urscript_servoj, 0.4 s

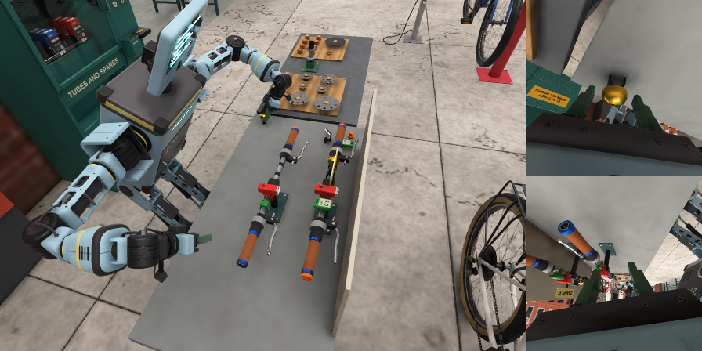R joints 130 93 -92 100 -47 80 92, 428 -432 228, 20 70 -69, -96 1 -27, 49. L joints 132 79 -123 104 -69 91 47, 340 433 44, -45 -22 -87, 43 -90 0, 66. Torso joints 389. Base. Camera 801 -831 987, -25 65 -72, 95 30 -6
servoj([2.2716, 1.6169, -1.6143, 1.7451, -0.8126, 1.3957, 1.5975]) # right
rq_move(142) # right
servoj([2.3106, 1.3736, -2.1427, 1.8189, -1.2096, 1.5880, 0.8145]) # left
rq_move(101) # left
set_torso([0.389])
set_base([0.000, 0.000, 0.0000])

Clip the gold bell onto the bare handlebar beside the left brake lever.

servoj([2.3037, 1.3763, -2.1396, 1.8220, -1.2138, 1.5820, 0.8155]) # left
rq_move(194) # left
set_base([0.000, 0.000, 0.0001])
